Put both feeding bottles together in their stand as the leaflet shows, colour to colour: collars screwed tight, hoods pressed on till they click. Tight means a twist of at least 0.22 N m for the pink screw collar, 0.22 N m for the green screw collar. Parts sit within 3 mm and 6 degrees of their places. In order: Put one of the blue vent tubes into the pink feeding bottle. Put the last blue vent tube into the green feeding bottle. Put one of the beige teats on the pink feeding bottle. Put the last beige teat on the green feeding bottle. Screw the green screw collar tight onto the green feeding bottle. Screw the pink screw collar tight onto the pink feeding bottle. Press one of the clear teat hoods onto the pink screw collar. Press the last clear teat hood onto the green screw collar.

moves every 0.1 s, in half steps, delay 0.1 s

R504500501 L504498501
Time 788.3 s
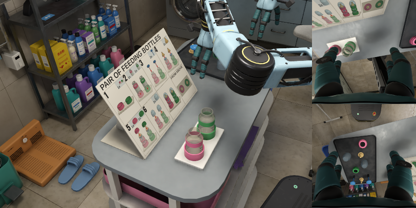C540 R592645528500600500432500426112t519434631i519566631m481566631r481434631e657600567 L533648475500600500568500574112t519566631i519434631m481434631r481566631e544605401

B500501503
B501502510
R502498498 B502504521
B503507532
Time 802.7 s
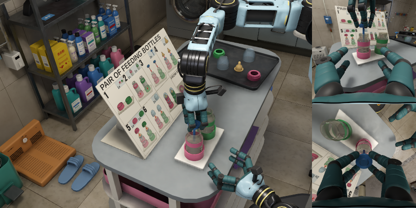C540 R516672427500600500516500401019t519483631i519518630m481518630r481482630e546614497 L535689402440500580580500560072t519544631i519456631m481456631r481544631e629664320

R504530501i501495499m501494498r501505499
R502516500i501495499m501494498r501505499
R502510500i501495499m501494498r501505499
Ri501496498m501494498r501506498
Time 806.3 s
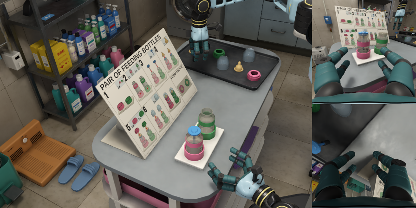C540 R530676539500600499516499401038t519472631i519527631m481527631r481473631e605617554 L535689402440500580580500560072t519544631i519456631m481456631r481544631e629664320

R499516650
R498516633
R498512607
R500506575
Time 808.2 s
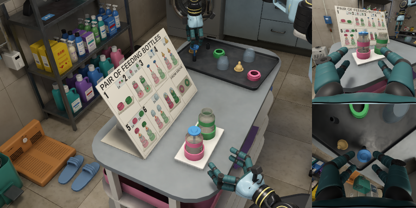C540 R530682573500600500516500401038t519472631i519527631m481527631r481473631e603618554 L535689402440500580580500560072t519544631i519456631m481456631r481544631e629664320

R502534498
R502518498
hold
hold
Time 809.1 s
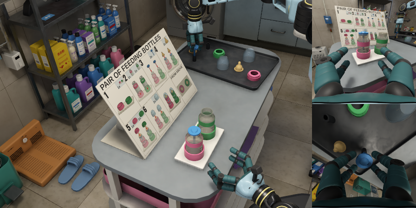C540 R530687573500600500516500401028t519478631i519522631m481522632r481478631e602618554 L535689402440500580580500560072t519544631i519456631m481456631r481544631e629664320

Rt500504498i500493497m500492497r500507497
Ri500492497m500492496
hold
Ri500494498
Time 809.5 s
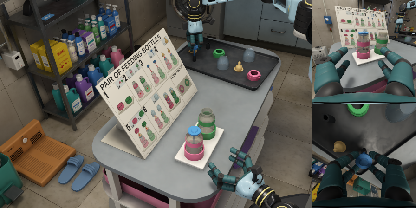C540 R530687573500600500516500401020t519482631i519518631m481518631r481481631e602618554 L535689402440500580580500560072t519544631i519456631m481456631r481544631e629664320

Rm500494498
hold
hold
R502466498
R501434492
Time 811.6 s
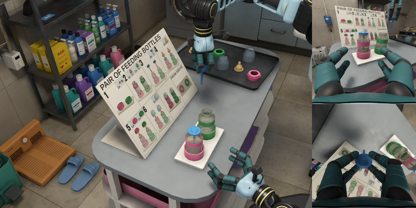C540 R528660486500600501516501401020t519482631i519518631m481517630r481481631e579613545 L535689402440500580580500560072t519544631i519456631m481456631r481544631e629664320

R505480339
R505484349
R505490373
R504494401
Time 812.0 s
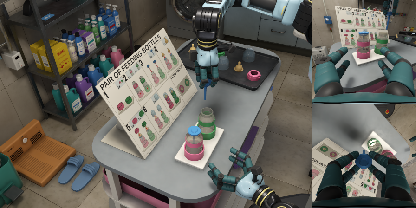C540 R528657460500600501516501401020t519482631i519518631m481517630r481481631e562609530 L535689402440500580580500560072t519544631i519456631m481456631r481544631e629664320

R504496440
R505498470
hold
hold
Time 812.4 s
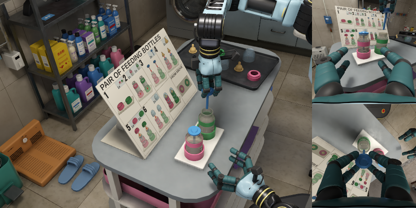C540 R528656449500600500516500401020t519482631i519518631m481517630r481481631e555608521 L535689402440500580580500560072t519544631i519456631m481456631r481544631e629664320

R502500500
hold
Ri501494498m501495499
hold
R502500502
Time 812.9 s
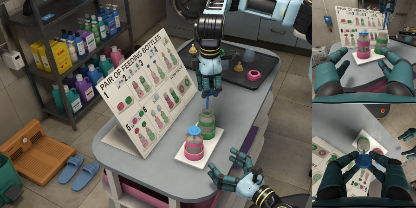C540 R528656449500600500516500401020t519482631i519518631m481518631r481481631e555608521 L535689402440500580580500560072t519544631i519456631m481456631r481544631e629664320

hold
hold
R502524502
R502550500
R502576500e498526502
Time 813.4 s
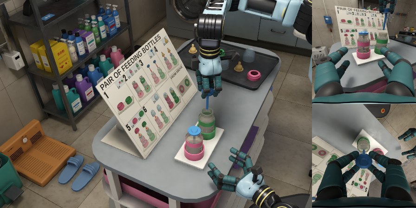C540 R528657450500600500516500401020t519482631i519518631m481518631r481481630e555609521 L535689402440500580580500560072t519544631i519456631m481456631r481544631e629664320

R502584500e499526504
R504578501
R504566501
R504546501
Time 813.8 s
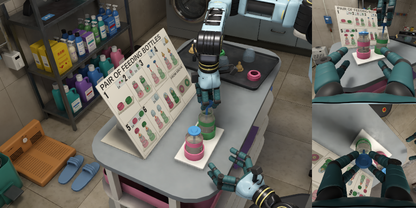C540 R528670450500600500516500401020t519482631i519518631m481518631r481481630e555613521 L535689402440500580580500560072t519544631i519456631m481456631r481544631e629664320

R504530503
R502516500
R502510500
hold
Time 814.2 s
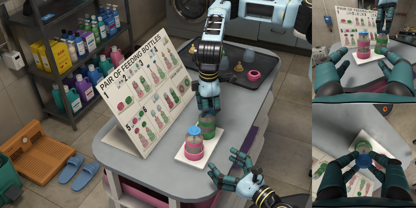C540 R529677450500600500516500401020t519482631i519518631m481518631r481481630e555616521 L535689402440500580580500560072t519544631i519456631m481456631r481544631e629664320

hold
hold
Rt499502499i500497499m500497499r500503499
R502500500t500499500i500501500m500501500r500500501
Rt500498500i500502500m500502500r500498500
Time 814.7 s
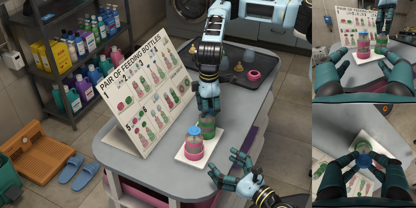C540 R529677450500600500516500401020t519482630i519518631m481518631r481482630e555616521 L535689402440500580580500560072t519544631i519456631m481456631r481544631e629664320

R502494500t500496500i500504500m500504500r500496500
R502470502t500493500i500507500m500508500r500493500
R505442509500498500500t500492501r500492500
R520430540500490500500t499496500r500496500
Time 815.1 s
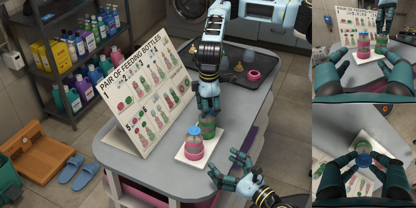C540 R528676450500600500516500401029t519477630i519523631m481522631r481477631e555616521 L535689402440500580580500560072t519544631i519456631m481456631r481544631e629664320

R538438577500482500500t499499500
R555470610500476500500
R563502630500472500500
R568524639502470498500
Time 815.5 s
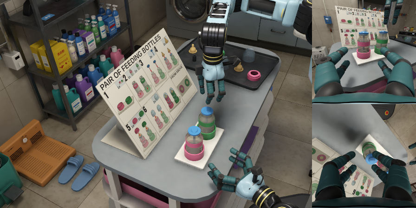C540 R533666459499600499524500403037t518473631i519526631m481527631r481473631e562613531 L535689402440500580580500560072t519544631i519456631m481456631r481544631e629664320

R568534641502468498500
R570536641502466498500
R570536639502466498500
R570536641502468498500
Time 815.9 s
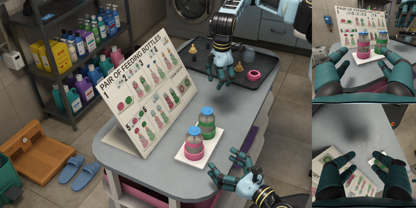C540 R544671483499600499541500409037t518473631i519527631m481527631r481473631e585616548 L535689402440500580580500560072t519544631i519456631m481456631r481544631e629664320

R570536641502468498500e678512530 Le498500500
R570538641502468498500
R570538639502468498500
R570538637502468498500
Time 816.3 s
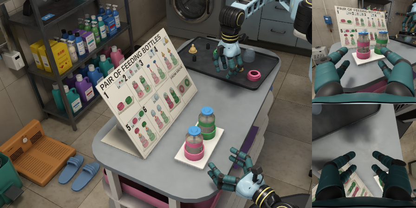C540 R555677507499600499558500418037t518473631i519527631m481527631r481473631e615618555 L535689402440500580580500560072t519544631i519456631m481456631r481544631e629664320

R570536639502468498500e639492466
R568534637502468500500e620494461
R565532631502470500500e598494460
R557526609504476501500e568494467
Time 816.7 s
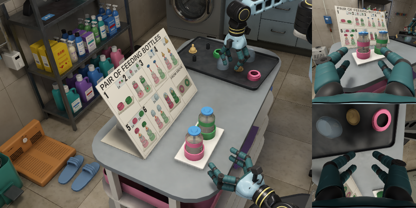C540 R567683529500600498572499430037t518473631i519527631m481527631r481473631e640617550 L535689402440500580580500560072t519544631i519456631m481456631r481544631e629664319

R545522584504482499500
R526512551504488499500
R514506525
R505500507502498500500
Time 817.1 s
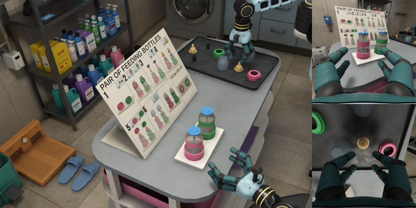C540 R575687545500600499580500439037t518473631i519527631m481527631r481473631e649616545 L535689402440500580580500560072t519544631i519456631m481456631r481544631e629664320

hold
hold
R502500500
hold
R500514500t500504500i500495500m500495500r500504500
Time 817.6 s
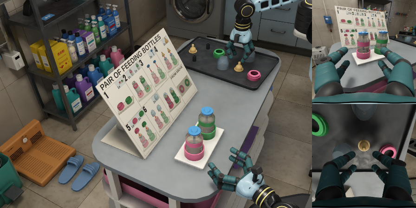C540 R575688546500600500580500440037t518473631i519527631m481527631r481473631e650616545 L535689402440500580580500560072t519544631i519456631m481456631r481544631e629664320

R500540498
R500556498t500504500m500495500r500504500
R502554498t500504500i500496500m500495500r500504500e486508510
R502538498r500504500
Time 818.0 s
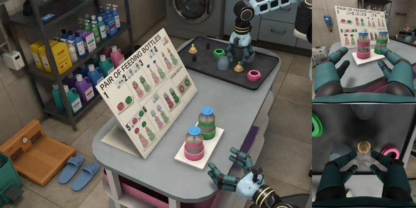C540 R575693546500600500580500440029t518477631i519522631m481523631r481477631e648616546 L535689402440500580580500560072t519544631i519456631m481456631r481544631e629664320

Ri500496499m500495499r500504499
Ri500499500m500499500r500502500
Rt500502499i500496499m500495498r500503499
R500500498t500499500i500501500m500501500r500498500
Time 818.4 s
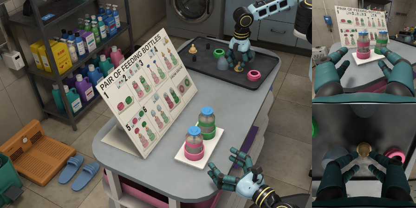C540 R575698546500600500580500440022t518480631i519519630m481518631r481481630e647617547 L535689402440500580580500560072t519544631i519456631m481456631r481544631e629664320

Rt500502499i500496499m500496499r500503499
Rt500503501i500497501m500498501r500502501
Rm500497501
Rt500503501i500497501m500497501r500502501
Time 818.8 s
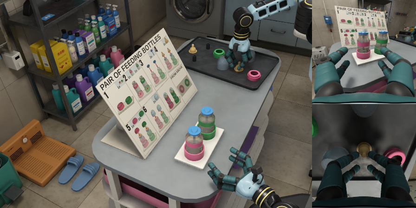C540 R575698546500600500580500440017t518483631i519516631m481515630r481483630e647617547 L535689402440500580580500560072t519544631i519456631m481456631r481544631e629664320

Rt500504500i500496500m500496500r500504500
Rt500505500i500495500m500495500r500504500
Rt500505500i500495500m500495500r500504500
Rt501500500i500499500m500495500r500504500
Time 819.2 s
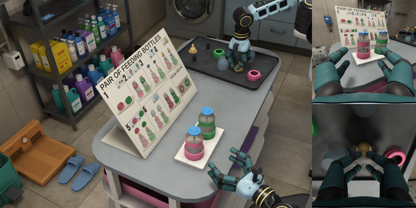C540 R575698546500600500580500440009t518487631i519513631m481511631r481486631e647617547 L535689402440500580580500560072t519544631i519456631m481456631r481544631e629664320

Ri500500499m500495500r500504500
Rm500495500r500504500
Rm500497500r500504500
Rr500504500
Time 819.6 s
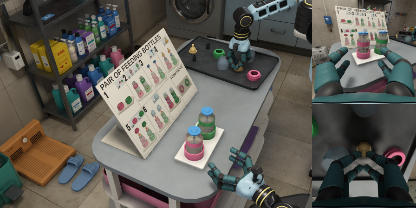C540 R575698546500600500580500440010t519486631i519513631m481505631r481491631e647617547 L535689402440500580580500560072t519544631i519456631m481456631r481544631e629664320

Rt499500500r500505500
Rt499502499i500497499m500496498r500503498
Rt500506498i500492497m500491496r500507496
Rt500507497i500490496m500489494r500509495
Rm500489495
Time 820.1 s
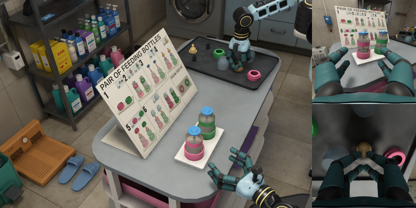C540 R575698546500600500580500440008t518487631i519512630m481505631r481492631e647617547 L535689402440500580580500560072t519544631i519456631m481456631r481544631e629664320

hold
hold
Rt500505499
hold
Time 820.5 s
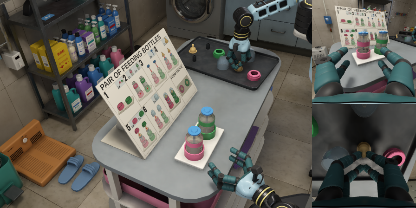C540 R575698546500600500580500440006t519489630i519511630m481504631r481493631e647617547 L535689402440500580580500560072t519544631i519456631m481456631r481544631e629664320

R502498498
hold
hold
R501468496
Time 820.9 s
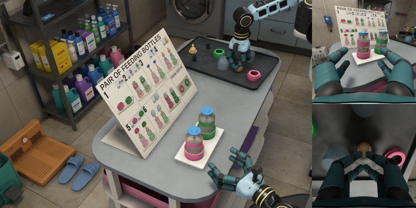C540 R575698546500600500580500440006t519489631i519511630m481504631r481492631e647617547 L535689402440500580580500560072t519544631i519456631m481456631r481544631e629664320

R494438485
R478424450e491502505
R458428412
R443440381
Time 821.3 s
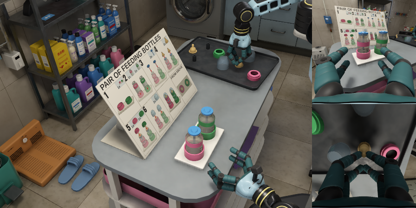C540 R574690543500600500580500440006t519489631i519511630m481504631r481492631e648616546 L535689402440500580580500560072t519544631i519456631m481456631r481544631e629664320

R435450366
R432456361498500500500
R432458359e351510530
R433458357e335508519
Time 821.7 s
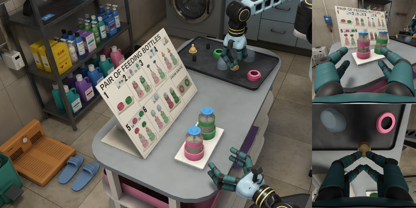C540 R563681523500600501580501440006t519489631i519511630m481504631r481492631e633617552 L535689402440500580580500560072t519544631i519456631m481456631r481544631e629664320

R433458357
R433458357
R433458355
R435458355
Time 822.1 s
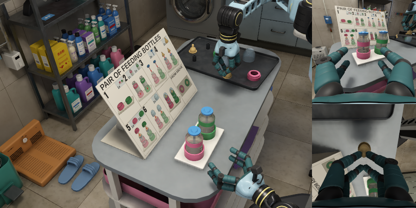C540 R551674500500600501580500440006t519489631i519511630m481504631r481492631e604617554 L535689402440500580580500560072t519544631i519456631m481456631r481544631e629664320

R435456355
R435456355e351474408
R433458355
R433468355
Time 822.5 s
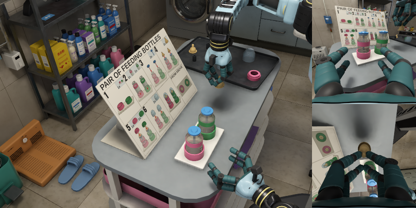C540 R539667476501600501580500440006t519489631i519511630m481504631r481492631e575615543 L535689402440500580580500560072t519544631i519456631m481456631r481544631e629664320

R433478355
R433488353
R433496353e424492360
R435502357e440490358
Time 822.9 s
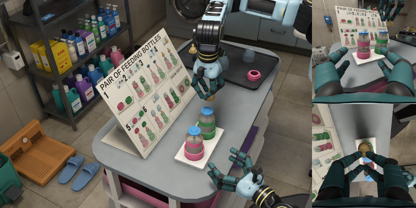C540 R527663452501600501580500440006t519489631i519511630m481504631r481492631e556612522 L535689402440500580580500560072t519544631i519456631m481456631r481544631e629664320

R437506366
R448506388
R462504413
R478502448
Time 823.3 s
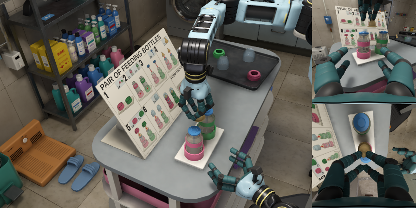C540 R516664430502600501580499440006t519489631i519511630m481504631r481492631e547611499 L535689402440500580580500560072t519544631i519456631m481456631r481544631e629664319

hold
hold
hold
hold
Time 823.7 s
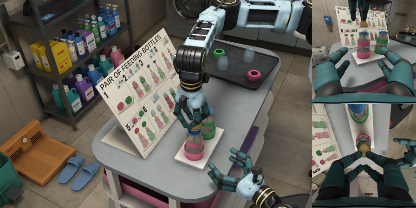C540 R513664423500600500580500440006t519489631i519511630m481504631r481492631e546611492 L535689402440500580580500560072t519544631i519456631m481456631r481544631e629664319

hold
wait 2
R501500504
hold
hold
